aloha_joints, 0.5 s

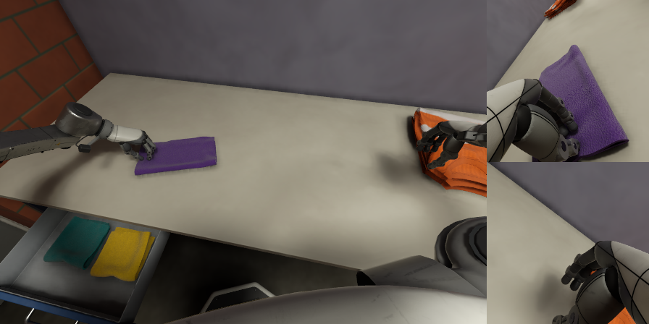R joints 59 128 -90 118 -105 26 -135, 373 -591 1002, 0 0 -100, 91 -41 0, 46, tips 14 20 134, 25 82 135, 6 82 135, -11 82 131. L joints 69 53 -101 59 -25 50 81, 682 248 843, 0 -3 -100, -11 99 -3, 10, tips 17 -39 134, 25 -64 135, 6 -66 135, -11 -60 131. Torso joints 745. Base. Head -12 52. Camera 128 -17 1436, 60 -13 -79, -21 -98 0
[1.204, 0.924, -1.766, 1.038, -0.444, 0.872, 1.416, 0.10, 0.017, -0.039, 0.134, 0.025, -0.064, 0.135, 0.006, -0.066, 0.135, -0.011, -0.060, 0.131, 1.027, 2.234, -1.579, 2.051, -1.825, 0.456, -2.352, 0.44, 0.014, 0.020, 0.134, 0.025, 0.082, 0.135, 0.006, 0.082, 0.135, -0.011, 0.082, 0.131, 0.745, 0.000, 0.000, 0.000, -0.209, 0.907]

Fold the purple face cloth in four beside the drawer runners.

[1.156, 0.987, -1.744, 0.961, -0.409, 0.924, 1.372, 0.12, 0.016, -0.037, 0.134, 0.025, -0.064, 0.135, 0.006, -0.065, 0.135, -0.011, -0.060, 0.131, 1.027, 2.233, -1.579, 2.052, -1.825, 0.457, -2.351, 0.44, 0.013, 0.021, 0.134, 0.025, 0.082, 0.135, 0.006, 0.082, 0.135, -0.011, 0.082, 0.131, 0.745, 0.000, 0.000, 0.000, -0.207, 0.908]
